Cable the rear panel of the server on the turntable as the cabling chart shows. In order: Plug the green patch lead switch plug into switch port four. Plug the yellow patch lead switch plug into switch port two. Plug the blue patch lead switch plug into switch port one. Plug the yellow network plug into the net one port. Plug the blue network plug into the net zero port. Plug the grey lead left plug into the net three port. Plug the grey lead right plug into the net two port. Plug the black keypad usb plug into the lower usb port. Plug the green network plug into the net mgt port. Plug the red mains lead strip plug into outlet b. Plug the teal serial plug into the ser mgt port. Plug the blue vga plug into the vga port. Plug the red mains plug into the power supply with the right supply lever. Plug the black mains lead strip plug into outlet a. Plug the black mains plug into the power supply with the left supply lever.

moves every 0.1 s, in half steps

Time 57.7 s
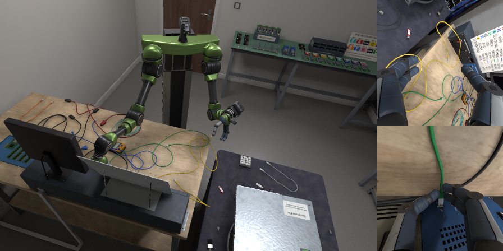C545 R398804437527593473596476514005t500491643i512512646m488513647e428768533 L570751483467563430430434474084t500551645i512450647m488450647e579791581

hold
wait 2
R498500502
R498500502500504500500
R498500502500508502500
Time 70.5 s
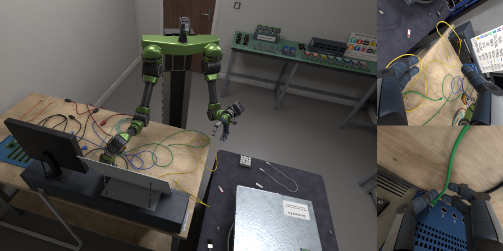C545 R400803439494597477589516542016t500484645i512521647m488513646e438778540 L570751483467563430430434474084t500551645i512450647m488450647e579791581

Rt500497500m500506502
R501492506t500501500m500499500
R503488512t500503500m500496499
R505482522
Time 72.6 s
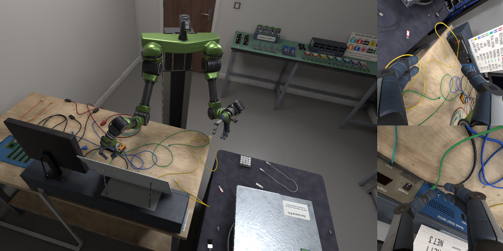C545 R403775452494597476589516542017t500482645i512516647m488517647e439774541 L570745483467563430430434474084t500551645i512450647m488450647e579786581

R500434502e500440496 L500436504e501440494
R502438502e500440496 L500440502e501442496
R502442502e500442498 L500444502e500444498
R502444502e500442498 L500444502e500444500
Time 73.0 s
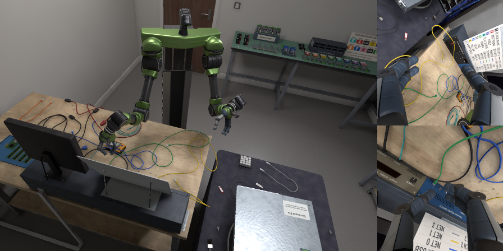C545 R403766452494597476589516542017t500482645i512516647m488517647e438765540 L570736483467563430429434474084t500551645i512450647m488450647e579776580

R500446502e500444502 L500448504e498444502
R500458502e500450504 L500458504e497450506
hold
R500488504
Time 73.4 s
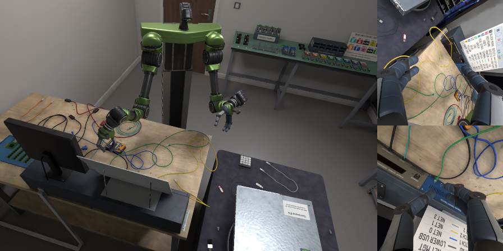C545 R403759452494597476589516542017t500482645i512516647m488517647e439757541 L570729483467563430429434474084t500551645i512450647m488450647e579769581

hold
hold
hold
hold
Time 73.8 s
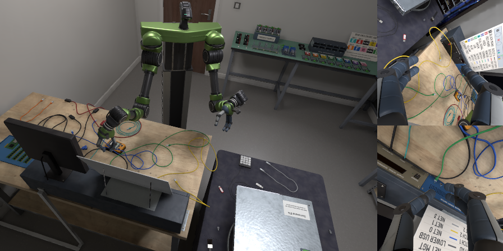C545 R403758452494597476589516542017t500482645i512516647m488517647e439757541 L570729483467563430430434473084t500551645i512450647m488450647e579768581

R526508499497502494500t500498500i500502500m500501500
R552518494492508487500t500497500i500504500m500503500
R577528488480520470500t500497500
R591530487468532456500
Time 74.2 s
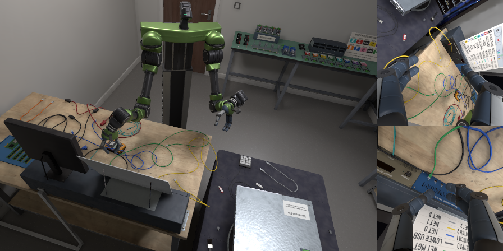C545 R411761450501596471593510536023t500479645i512519647m488519647e441758542 L570728483467563430430434474084t500551645i512450647m488450647e579768581

R607532487463542442500
R620532489462546434500
R630526490463548430500
R634518492465550428500
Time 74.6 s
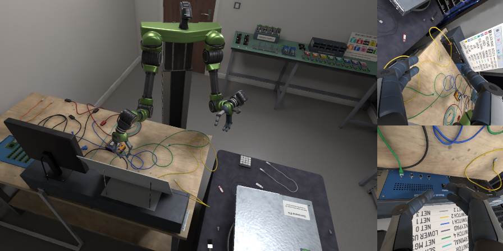C545 R431766447523583449597481513024t500479645i512520647m488520647e445764549 L570728483467563430429434474084t500551645i512450647m488450647e579768581

R636510493469552425500
R635502499475552425500
R631494504479552424500
R628488510482552424500
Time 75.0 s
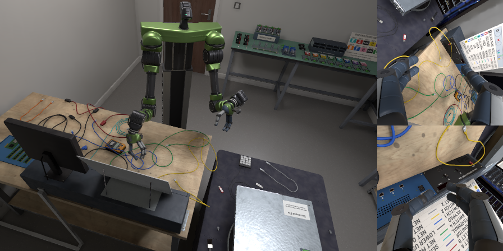C545 R452766446535562430583444492024t500479645i512520647m488520647e450769556 L570728483467563430430434474084t500551645i512450647m488450647e579768581

R627486517488552423500
R624482525494552422500
R623482531500554421500
R620480538505554423500
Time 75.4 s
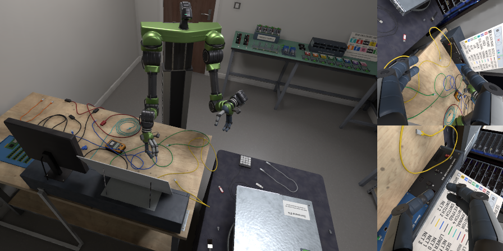C545 R472763449535544417548416475024t500479645i512520647m488520647e455772562 L570728483467563430430434474084t500551645i512450647m488450647e579768581

R617484548513554422500
R616486556517552423500
R615492564525552426500 L500498502
R614494573531550428500
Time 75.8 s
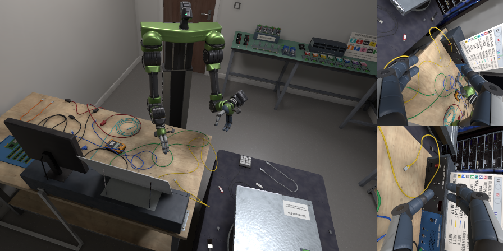C545 R490761458527540412501409459024t500479645i512520647m488520647e460774567 L570728483467563430430434474084t500551645i512450647m488450647e579768581

R613500581538550431500
R610506589542550434500
R609512595549550442500
R607516602554550445500
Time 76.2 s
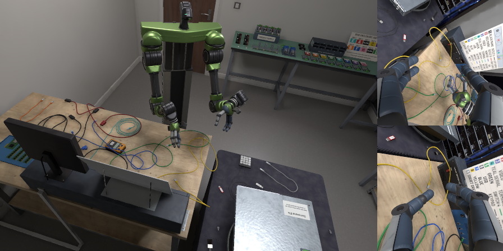C545 R508763471518552416458427446024t500479645i512520647m488520647e465775571 L570728483467563430430434474084t500551645i512450647m488450647e579768581

R604522608558550450500
R601528613563550454500
R599532617566552460500
R595536619568554465500
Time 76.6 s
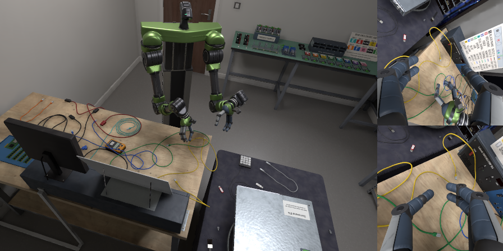C545 R524768489512573433428460443024t500479645i512520647m488520647e470775573 L570728483467563430430434474084t500551645i512450647m488450647e579768581

R593538617569558471500
R589542616569560475500
R586544608568562480500
R583550603567564484500
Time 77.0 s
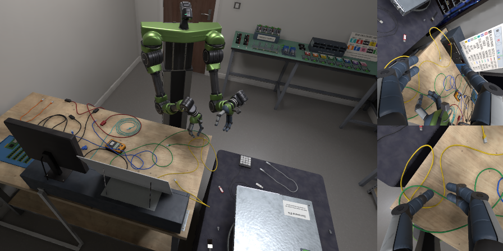C545 R538775507506592461409489461024t500479645i512520647m488520647e475774575 L570728483467563430430434474084t500551645i512450647m488450647e579768581

R580554591565568488500
R577558581561572490500
R571558568558576493500
R565558554550574496500
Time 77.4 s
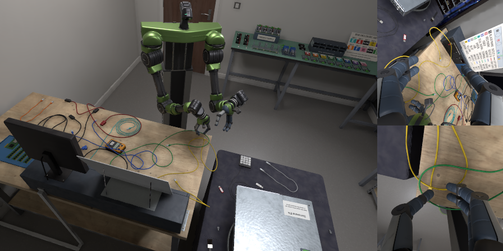C545 R550784520501600493400500497024t500479645i512520647m488520647e479774576 L570728483467563430430434474084t500551645i512450647m488450647e579768581

R553550540538560497500
R542542529524542499500
R525526519512524499500
R511514511
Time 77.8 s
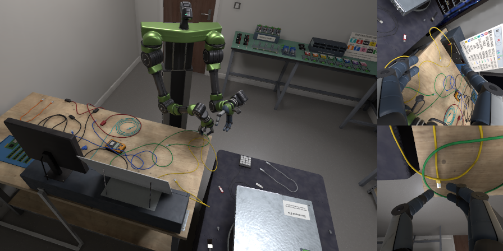C545 R556790525501600506402499520024t500479645i512520647m488520647e481773577 L570728483467563430430434474084t500551645i512450647m488450647e579768581

hold
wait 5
R496498500
hold
hold
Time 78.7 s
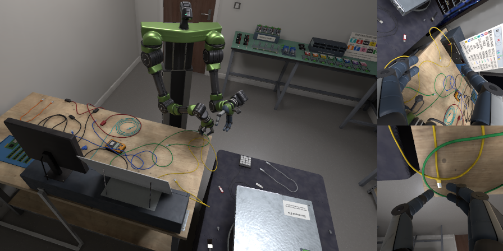C545 R557791525501600506402500521024t500479645i512520647m488520647e481773577 L570728483467563430430434474084t500551645i512450647m488450647e579768581

R496514480496498500500
R493530459492494501500
R491544445490492501500
R493550444490492501500
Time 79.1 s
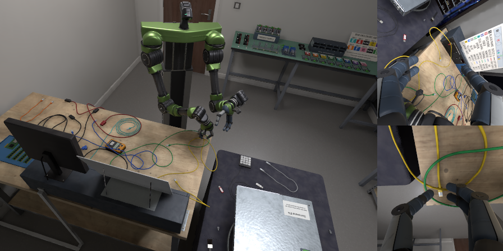C545 R556796519500600503402500519024t500479645i512520647m488520647e481773576 L570728483467563430430434474084t500551645i512450647m488450647e579768581

R493554461
R495554478
R497546492
R498534502
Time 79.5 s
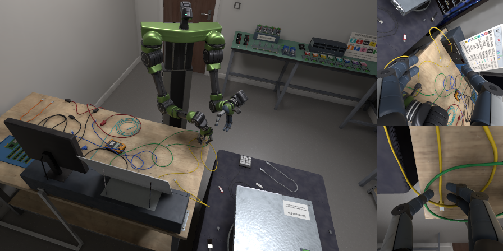C545 R556804515500600501401500517024t500479645i512520647m488520647e480773576 L570728483467563430430434474084t500551645i512450647m488450647e579768581

R500520516
R504508530
R505502540
R506500546
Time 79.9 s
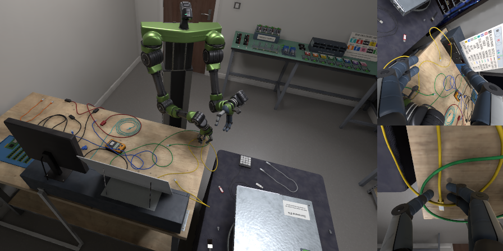C545 R556806519500600501401500517024t500479645i512520647m488520647e479774578 L570728483467563430430434474084t500551645i512450647m488450647e579768581

R506500550
R506498550
R506498550
R506496546
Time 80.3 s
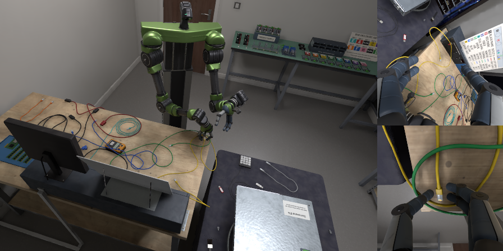C545 R557806526500600501401500517024t500479645i512520647m488520647e477776582 L570728483467563430430434474084t500551645i512450647m488450647e579768581

R503484528
R499468508
R497440494
R497418488
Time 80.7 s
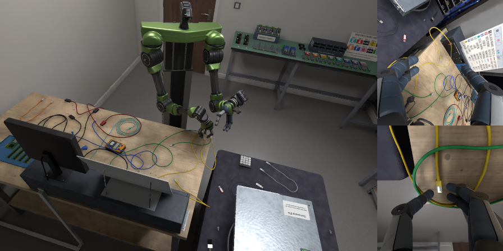C545 R558800528500600501401500517024t500479645i512520647m488520647e477776583 L570728483467563430430434474084t500551645i512450647m488450647e579768581

R496422484
R494444485
R494468487
hold
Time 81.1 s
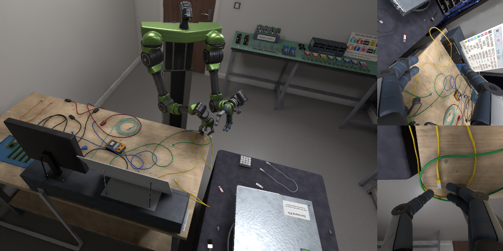C545 R557792526500600501401500517024t500479645i512520647m488520647e481774579 L570728483467563430430434474084t500551645i512450647m488450647e579768581

hold
hold
hold
R498498502
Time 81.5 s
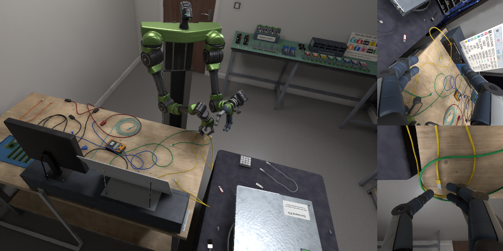C545 R557791525500600501401500517024t500479645i512520647m488520647e481774579 L570728483467563430430434474084t500551645i512450647m488450647e579768581

hold
hold
hold
hold
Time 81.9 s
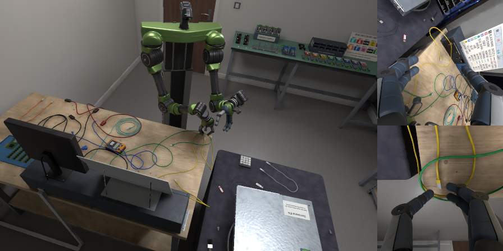C545 R557791525500600501401500517024t500479645i512520647m488520647e481774579 L570728483467563430430434474084t500551645i512450647m488450647e579768581

hold
hold
hold
hold
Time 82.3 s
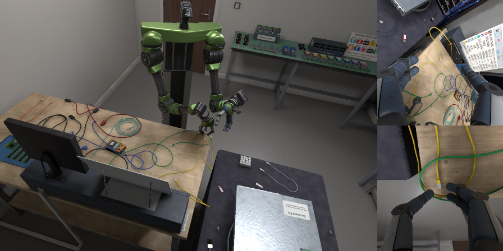C545 R557791525500600501401500517024t500479645i512520647m488520647e481774579 L570728483467563430430434474084t500551645i512450647m488450647e579768581

hold
R500518498498498500500
R501538496
R501556492498496500500
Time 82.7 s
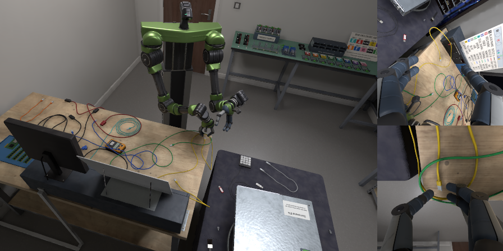C545 R558795525500600500401500516024t500479645i512520647m488520647e480774579 L570728483467563430430434474084t500551645i512450647m488450647e579768581

R501558492
R501544494500496500500
R500526498
hold
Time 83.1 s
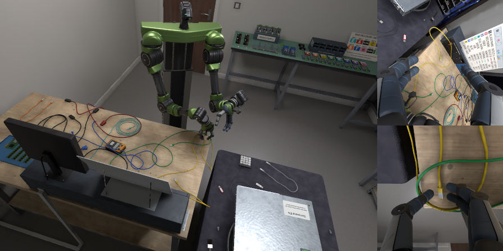C545 R558802524500600500401500514024t500479645i512520647m488520647e479775580 L570728483467563430430434474084t500551645i512450647m488450647e579768581

hold
hold
hold
R498508500
R498516500
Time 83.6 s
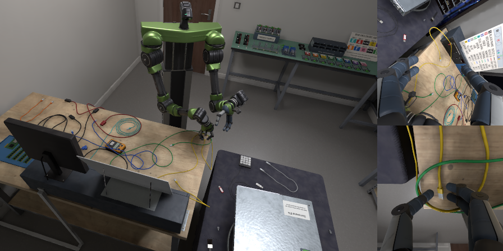C545 R558802524500600500401500514024t500479645i512520647m488520647e479775580 L570728483467563430430434474084t500551645i512450647m488450647e579768581

R498524500
R498524502
R496520502
R498514502
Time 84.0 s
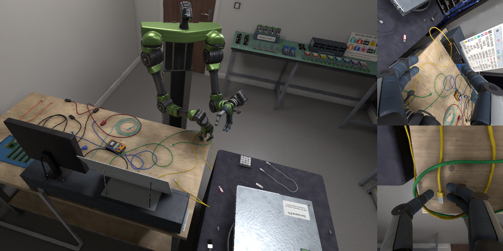C545 R558806524500600500401500514024t500479645i512520647m488520647e478775580 L570728483467563430430434474084t500551645i512450647m488450647e579768581

hold
hold
hold
Rt500503500i500496500m500496500
Rt500504500i500495500m500495500
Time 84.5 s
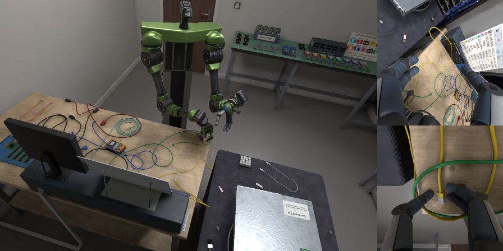C545 R558806524500600500401500514021t500480645i512519647m488518647e478775581 L570728483467563430430434474084t500551645i512450647m488450647e579768581

Rt500504500i500495500m500495500
Rt500504500i500495500m500495500
Rt500504500i500495500m500495500
Rt500504500i500495500m500495500
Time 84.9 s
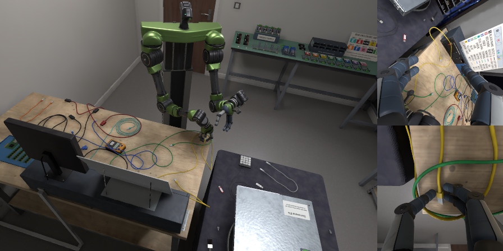C545 R558806524500600500401500514013t500484646i512514647m488514647e478775581 L570728483467563430430434474084t500551645i512450647m488450647e579768581

Rt500501500i500499500m500499500
Rt500508496i500494497m500494497
Rt500516493i500488495m500488495
Rt500520490i500484493m500484493
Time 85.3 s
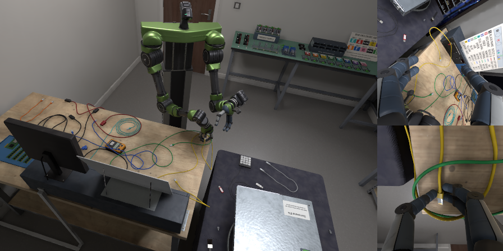C545 R558807524500600500401500514009t500487644i512513646m488513646e478775581 L570728483467563430430434474084t500551645i512450647m488450647e579768581

Ri500484493
Rt500514493i500486494m500486494
Rt500515494i500485494m500485494
Rt500515493m500484493
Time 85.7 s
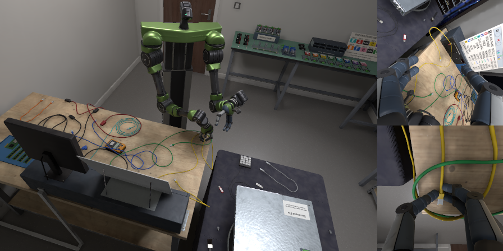C545 R558807524500600500401500514006t500489643i512512646m488512646e478775581 L570728483467563430430434474084t500551645i512450647m488450647e579768581

hold
hold
hold
hold
R497472506
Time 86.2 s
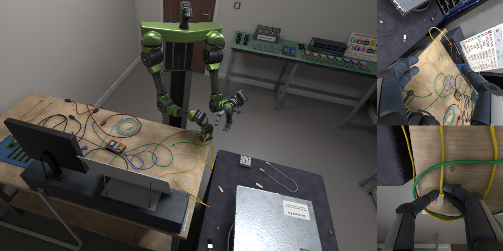C545 R558807524500600500401500514006t500489643i512512646m488512646e478775581 L570728483467563430430434474084t500551645i512450647m488450647e579768581

R497440508
R494408501496496499500t500513494i500486494m500486494
R488394487492490501500t500510497i500489496m500489496
R479398464478472505500
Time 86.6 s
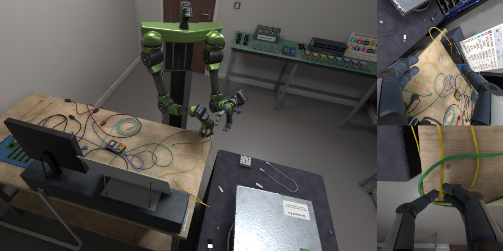C545 R557794523500600497401500511007t500489644i512512647m488512646e480774579 L570728483467563430430434474084t500551645i512450647m488450647e579768581

R469412443463454511500t500510496
R458422421451440514500t500511495i500488495m500488495
R450430403444434519500
R442432390442432521500
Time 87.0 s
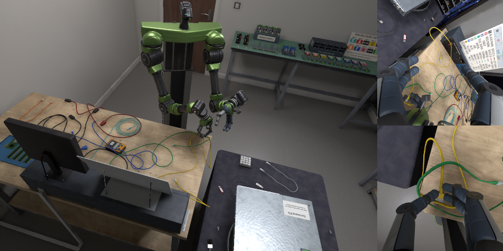C545 R551781510497596471402492481006t500489644i512512647m488512647e482772574 L570728483467563430430434474084t500551645i512450647m488450647e579768581

R433436383441432525500
R425440380441434529500
R419444379442434533500
R410448378442436537500t500513494i500486494m500486494
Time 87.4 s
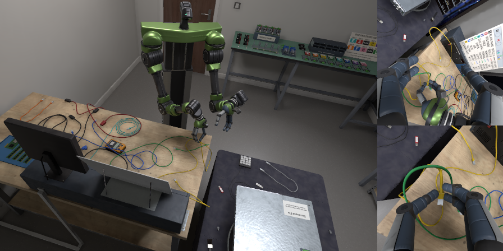C545 R540772490499582442417467454006t500489643i512512647m488512647e481771569 L570728483467563430430434474084t500551645i512450647m488450647e579768581

R402456379445438543500t500515493i500485493m500485493
R393464384448440549500t500511495i500488495m500488495
R388472389450440555500
R380480396457442558500t500513494i500487494m500486494
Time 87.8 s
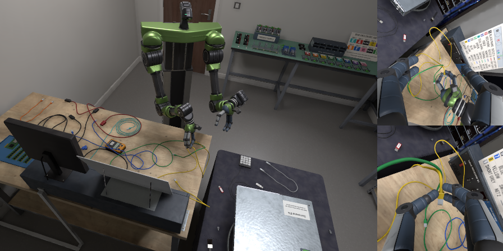C545 R523766470503562422447434446006t500489643i512512646m488512647e476770565 L570728483467563430430434474084t500551645i512450647m488450647e579768581

R373488403461442561500t500515494i500485494m500485494
R368494410468444564500t500517492i500484493m500483493
R365502418474444568500
R362508426483446571500
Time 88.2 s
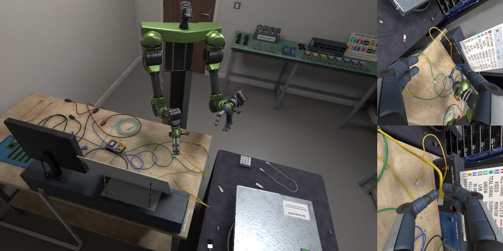C545 R503765455510550414491414450006t500489643i512512646m488512647e470770562 L570728483467563430430434474084t500551645i512450647m488450647e579768581

R359514433489446572500
R356518441495444573500
R353520450501444572500
R352520458507442574500
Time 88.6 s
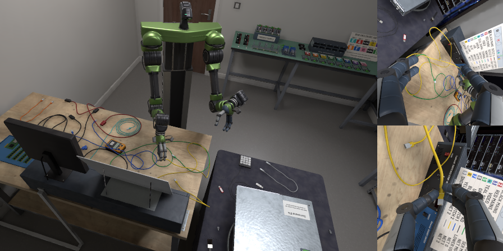C545 R481768445517552416539418457006t500489643i512512646m488512647e464769558 L570728483467563430430434474084t500551645i512450647m488450647e579768581

R350520464511442573500
R349516472519442572500
R348510478523442570500
R349502486529442569500
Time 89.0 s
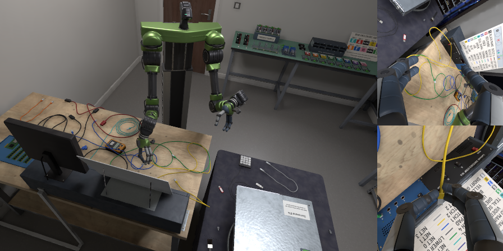C545 R457771440519566428578445470005t500489643i512512646m488512647e457767552 L570728483467563430430434474084t500551645i512450647m488450647e579768581

R348494491532442567500
R346486497536444566500
R349478501538444564500
R361470503542444563500
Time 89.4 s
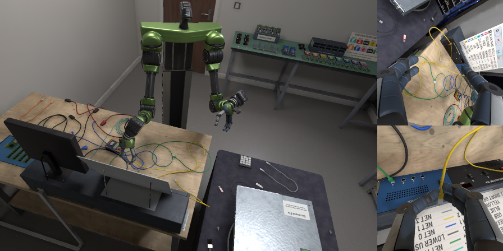C545 R433769439512584447598480491005t500490643i512512646m488512647e450761544 L570728483467563430430434474084t500551645i512450647m488450647e579768581

R378468505542448559500
R402468506532462544500
R424474507519478526500
R453482508t500514494i500486494m500485494
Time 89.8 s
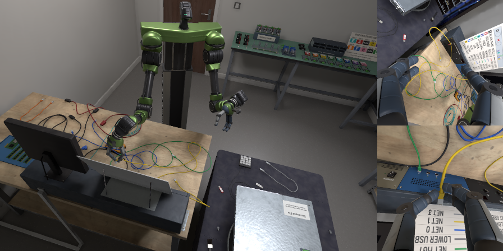C545 R418765440501593463600502509005t500490643i512512646m488512647e445755538 L570728483467563430430434474084t500551645i512450647m488450647e579768581

Rt500510496i500489495m500488495
hold
R498496502
hold
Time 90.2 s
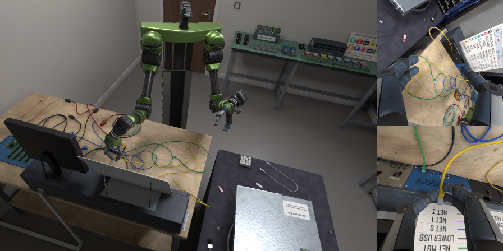C545 R415765441501593464599503510006t500489644i512512646m488512647e444755538 L570728483467563430430434474084t500551645i512450647m488450647e579768581

R500498502
hold
hold
hold
R502498504
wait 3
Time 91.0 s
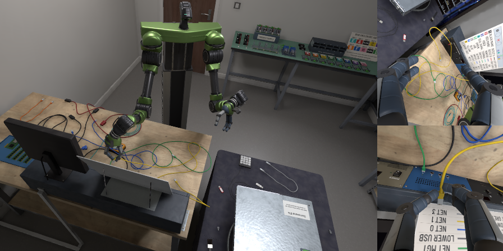C545 R416765441501593464599503510006t500489644i512512646m488512647e444755538 L570728483467563430430434474084t500551645i512450647m488450647e579768581

L500500502
R500506502e502506498 L500506502e500506498
R500518502e502518498 L500518502e500518498
R500536502e502534498 L500536504e500536498
R500552502e502548500 L500552502e498550502
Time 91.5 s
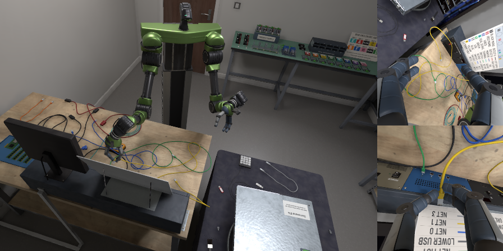C545 R416767441501593464599503510006t500489644i512512646m488512647e444757538 L570731483467563430429434474084t500551645i512450647m488450647e579770581

R502566502e502558504 L500566502e497558506
R502564504e502558502 L500566502e499560504
R500560504e502558500 L500562504e498558502
R500554502e500556498 L500556504e500556500
